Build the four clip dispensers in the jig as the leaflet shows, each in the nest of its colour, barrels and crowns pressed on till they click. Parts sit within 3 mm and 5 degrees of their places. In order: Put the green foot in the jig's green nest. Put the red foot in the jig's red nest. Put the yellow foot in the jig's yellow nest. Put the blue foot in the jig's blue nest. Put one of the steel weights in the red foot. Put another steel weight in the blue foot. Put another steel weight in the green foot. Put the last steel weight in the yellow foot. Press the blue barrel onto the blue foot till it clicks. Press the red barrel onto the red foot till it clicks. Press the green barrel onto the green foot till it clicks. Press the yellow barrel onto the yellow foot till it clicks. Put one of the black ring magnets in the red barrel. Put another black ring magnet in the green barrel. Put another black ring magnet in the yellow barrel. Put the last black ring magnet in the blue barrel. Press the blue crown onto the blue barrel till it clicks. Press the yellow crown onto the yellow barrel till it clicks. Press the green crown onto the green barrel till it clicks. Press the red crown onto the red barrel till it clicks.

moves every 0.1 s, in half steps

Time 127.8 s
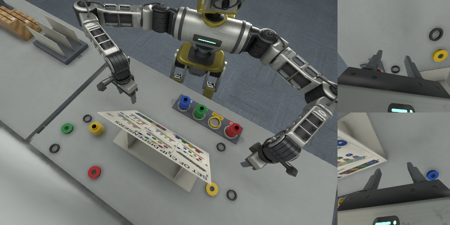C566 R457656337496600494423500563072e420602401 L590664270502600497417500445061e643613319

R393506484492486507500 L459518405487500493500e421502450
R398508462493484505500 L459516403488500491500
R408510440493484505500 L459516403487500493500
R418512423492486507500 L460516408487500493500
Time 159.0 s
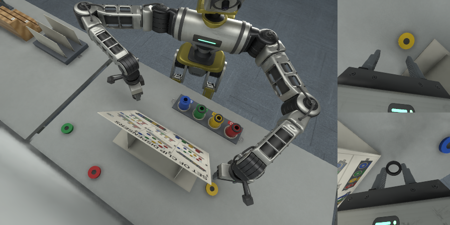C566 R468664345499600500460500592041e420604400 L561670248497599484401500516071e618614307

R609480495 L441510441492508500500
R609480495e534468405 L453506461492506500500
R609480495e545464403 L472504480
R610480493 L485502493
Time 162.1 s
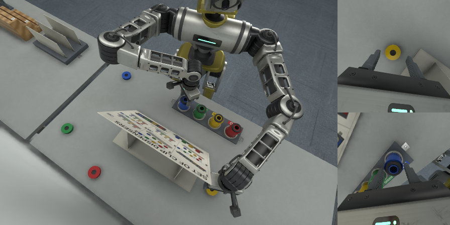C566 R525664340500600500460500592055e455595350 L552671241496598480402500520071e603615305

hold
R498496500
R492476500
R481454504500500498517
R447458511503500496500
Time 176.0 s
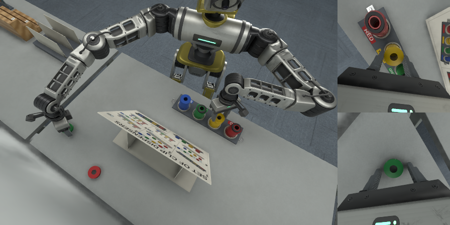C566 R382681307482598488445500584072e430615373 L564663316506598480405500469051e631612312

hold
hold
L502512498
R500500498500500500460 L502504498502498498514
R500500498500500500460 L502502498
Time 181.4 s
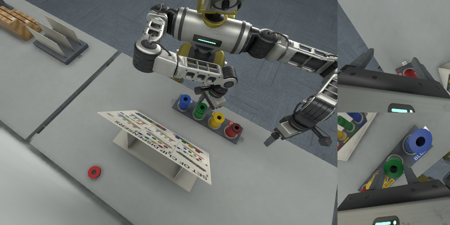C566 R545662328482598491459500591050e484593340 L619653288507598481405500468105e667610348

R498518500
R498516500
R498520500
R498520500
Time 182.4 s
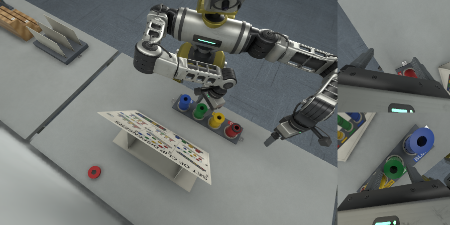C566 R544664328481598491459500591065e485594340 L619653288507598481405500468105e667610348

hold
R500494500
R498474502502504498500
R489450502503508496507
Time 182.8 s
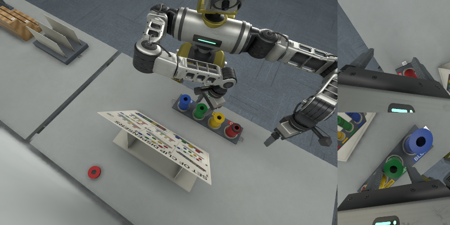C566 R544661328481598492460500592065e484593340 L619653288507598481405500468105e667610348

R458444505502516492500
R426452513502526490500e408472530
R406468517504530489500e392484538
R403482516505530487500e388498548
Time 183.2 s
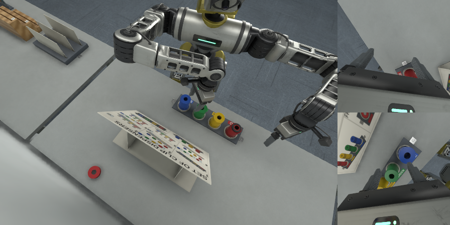C566 R530651331487599496476501597072e467588346 L619652288507598481405500468105e667610348

R399494515503530486500
R397500515502530488500
R397500513502530488500
R398500511502530488500
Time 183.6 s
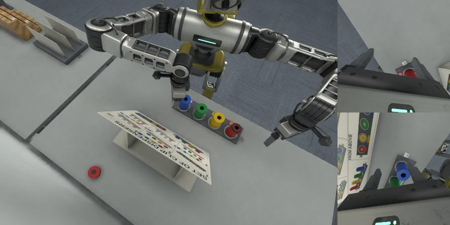C566 R508650334497600499499501600072e443591361 L619653288507598481405500468105e667610348

R398502511501530488500
R398502509499530487500
R397500505498530489500e440522602
R397500503498530489500e452520600
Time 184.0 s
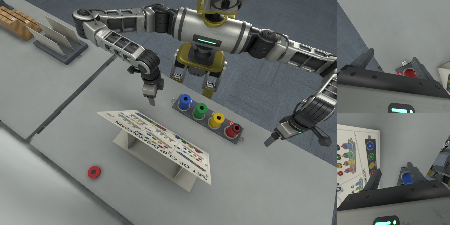C566 R489650336506600499518500598072e426597383 L619653288507598481405500468105e667610348

R397500503496530489500
R396500500496530489500
R396498498496530489500
R397498493494530489500
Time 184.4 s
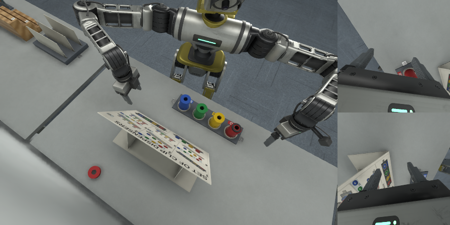C566 R463650336515599493543500590072e420603403 L619653288507598481405500468105e667610348

R400500481494530491500
R403500467494530491500
R411500448494530491500
R418500434492530490500
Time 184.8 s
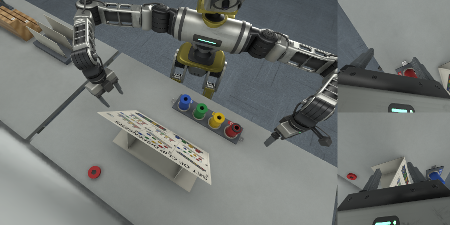C566 R442650329521597484562499578072e419606409 L619653288507598481405500468105e667610348

R434498417489530492500e505488458
R448498405489530494500e508486442
R465498394489530494500
R476500391489530494500
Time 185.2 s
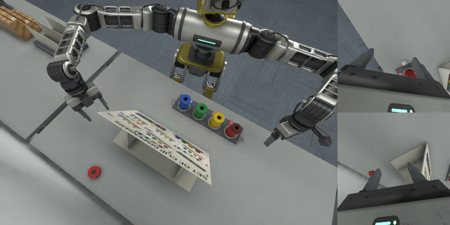C566 R430650310522594473578500563072e421604397 L619653288507598481405500468105e667610348

R487498387489530494500
R493500386487530493500
R495504387487530495500
R495508387487530495500
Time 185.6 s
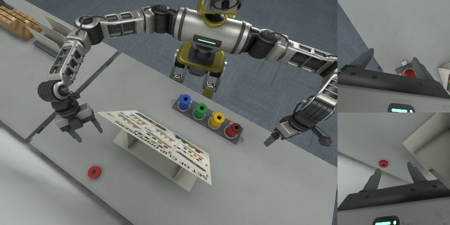C566 R427650286520590461590499544072e427604379 L619653288507598481405500468105e667610348

R497518387486530497500
R496530391486532497500
R496548401486532497500
R497562416486530497500
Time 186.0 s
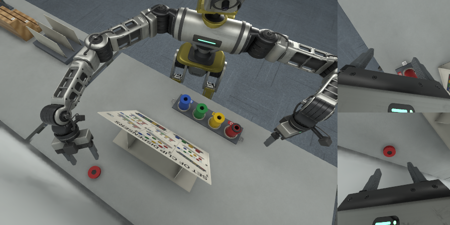C566 R425657264512585449598499522072e439609361 L619653288507598481405500468105e667610348

R500566443488524499500
R501558467490520500500
R501540484492514500500
R502522492
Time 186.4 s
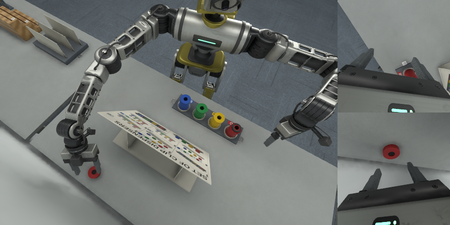C566 R425669256505581442600500507072e444616356 L619653288507598481405500468105e667610348

hold
hold
R502500498
hold
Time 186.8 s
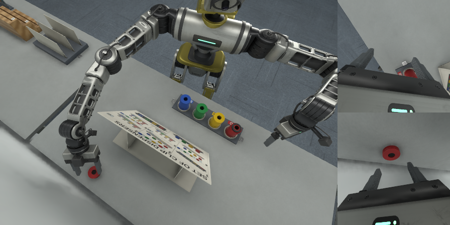C566 R425670256504581441600500507072e444617356 L619653288507598481405500468105e667610348

hold
hold
R502520500
R502540498
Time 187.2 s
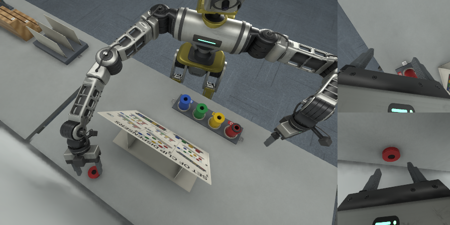C566 R425673255504581441600500507072e445618356 L619653288507598481405500468105e667610348

R500548498
R500540500
R500526500
R500514500
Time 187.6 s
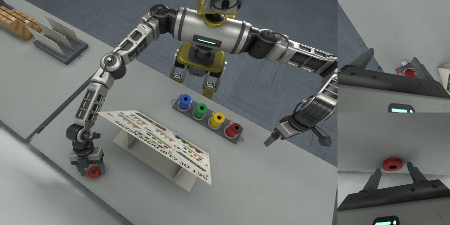C566 R425680255504581441600500507072e448623354 L619653288507598481405500468105e667610348

hold
hold
hold
R500500500500502500460
R500500500500502500460
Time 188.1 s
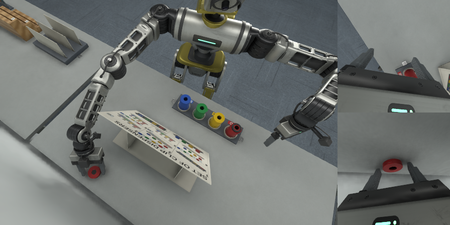C566 R425681255504581441600500506072e448623354 L619653288507598481405500468105e667610348

R500500500500500500460
R500498500500500500490
R502484500500500500490
R504458501500498500490
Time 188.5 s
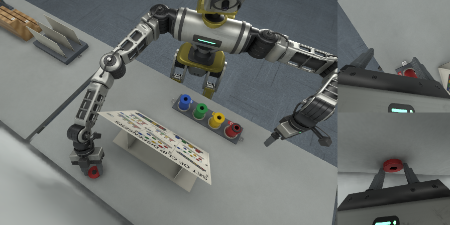C566 R425679255504581441600500506051e447622355 L619653288507598481405500468105e667610348

R509430504
R518408510500498500500
R525396516500498500500e465432531 Le500498500
R527394516500496500500
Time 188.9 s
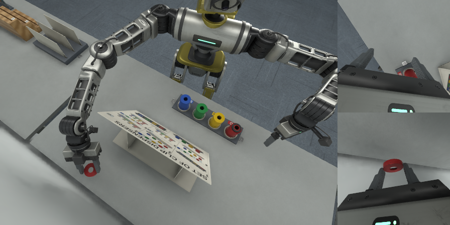C566 R429661257504581441600500508051e440611360 L619653288507598481405500468105e667610348

R532394515
R538398514500496500500
R546400514500496500500
R556404516500496498500
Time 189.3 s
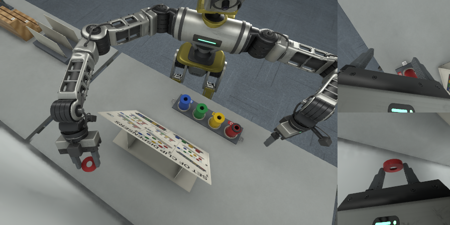C566 R437638260506581441599501510051e437599365 L619653288507598481405500468105e667610348

R564410516500496498500
R570418515500496500500
R578426517500494500500
R586432518500492500500
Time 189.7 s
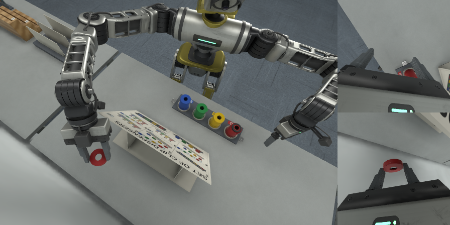C566 R452620264508581441599500513051e438590366 L619653288507598481405500468105e667610348

R590436519500492500500
R594442520500490500500
R597448523500488500500e523460499
R601456525500486498500
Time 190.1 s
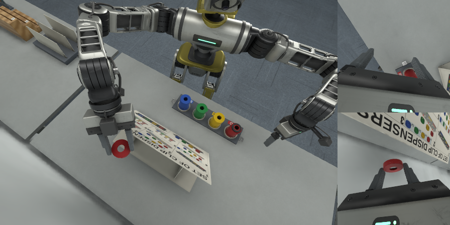C566 R472607268512580442598501521051e442581366 L619653288507598481405500468105e667610348

R602466530500484498500
R604480532500480500500
R607494535500478500500
R607504537500478500500
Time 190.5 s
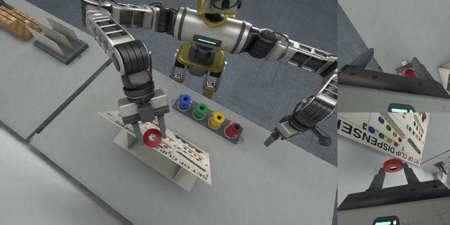C566 R495602275520580444594500534051e447577365 L619653288507598481405500468105e667610348

R607516537500478500500
R605524536502476500500
R604530538502476498500
R602532538500474498500
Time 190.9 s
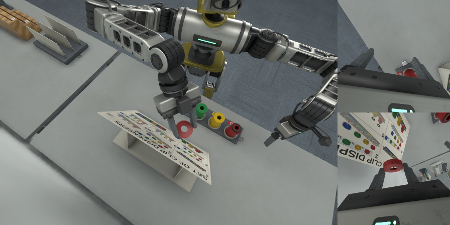C566 R518607283529581449587500550051e451576361 L619653288507598481405500468105e667610348

R602532538500472500500e532498476
R603536536500472500500
R601540536500472500500
R597548535500470500500
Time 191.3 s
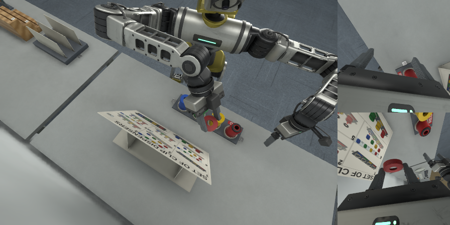C566 R540615291539581456575500566051e459577355 L619653288507598481405500468105e667610348

R593554534500468500500
R589562531500470498500
R584570530500470498500
R578578529500468500500
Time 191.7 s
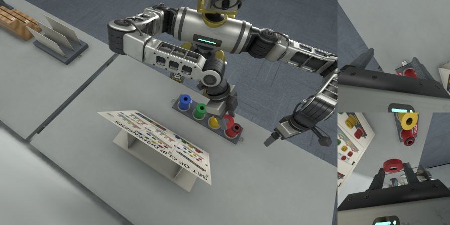C566 R558626298547581465560500580051e468584347 L619653288507598481405500468105e667610348

R572582527500468500500
R568584525500468500500
R559580523500472500500
R545566518500476500500
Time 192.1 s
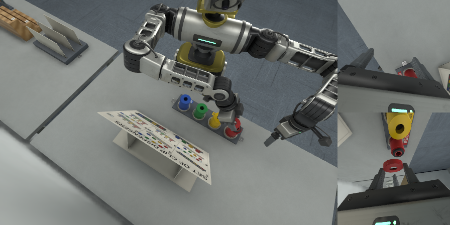C566 R575646304554581478537500593051e477595341 L619653288507598481405500468105e667610348

R530546512500482500500
R517528506500490500500
R508512502
hold
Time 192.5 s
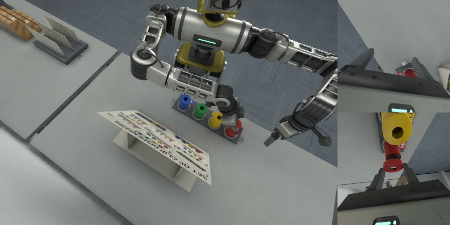C566 R579653305556581483528500596051e481601339 L619653288507598481405500468105e667610348

hold
hold
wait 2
R521510496500500498500
R538518494
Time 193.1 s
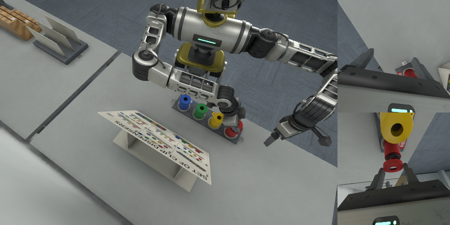C566 R582655305557581484528500596051e482601339 L619653288507598481405500468105e667610348

R532522494
R511520498
R500518500e502500500
R498518500
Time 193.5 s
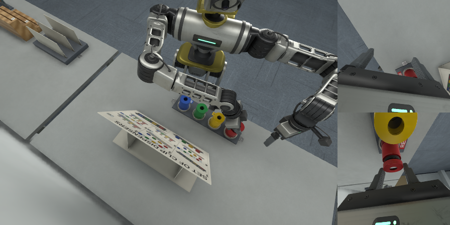C566 R585659304557581483528500596051e487603338 L619653288507598481405500468105e667610348

R500516500
R500514500
R500514500
R500514500
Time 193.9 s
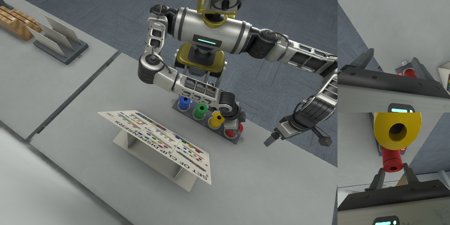C566 R585662304557581483528500596051e487605338 L619653288507598481405500468105e667610348

R502516498
R502520498
R502520500
R502520500
hold
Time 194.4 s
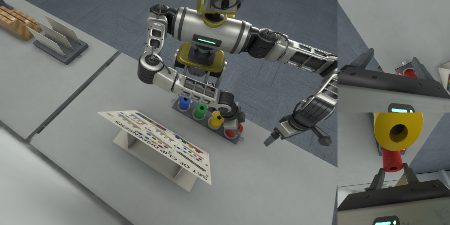C566 R585662304558580483528500596051e487605338 L619652288507598480405500468105e667610348

hold
R502512500
R502504500502500502514
R502502500
hold
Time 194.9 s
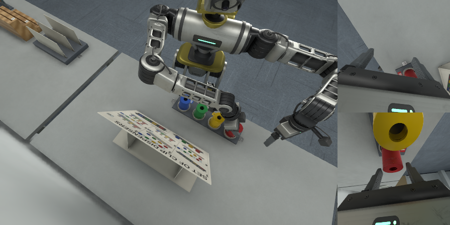C566 R585663304557581483528500596065e487605338 L619653288507598481405500468105e667610348

hold
R500496500
R500478500
R500454500500500500540
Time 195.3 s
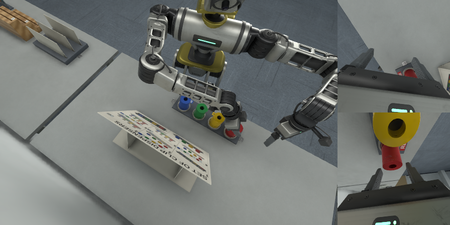C566 R585659304557581483528500596068e487604338 L619653288507598481405500468105e667610348

R500430500
R500420500
R500426500
R500442500
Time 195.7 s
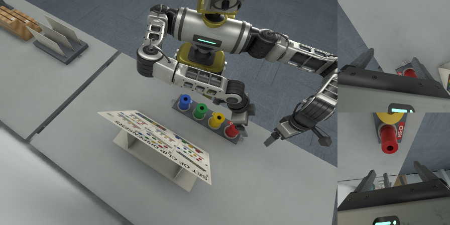C566 R585643304557581483528500596105e487597339 L619653288507598481405500468105e667610348

R500464500
R500482500
hold
R500498500
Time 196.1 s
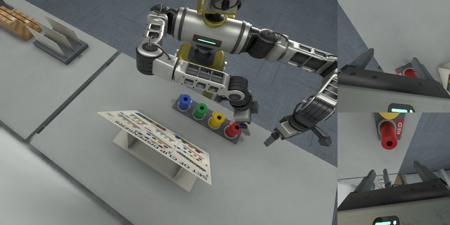C566 R585640304557581483528500596105e487595339 L619653288507598481405500468105e667610348

hold
hold
hold
hold
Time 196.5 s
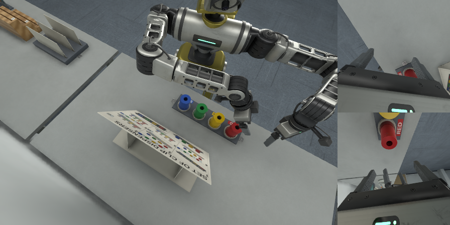C566 R585640304557581483528500596105e487595339 L619653288507598481405500468105e667610348

hold
hold
hold
hold
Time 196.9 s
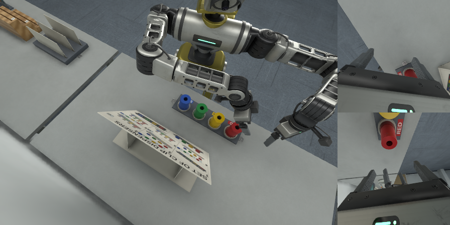C566 R585640304557581483528500596105e487595339 L619653288507598481405500468105e667610348

done
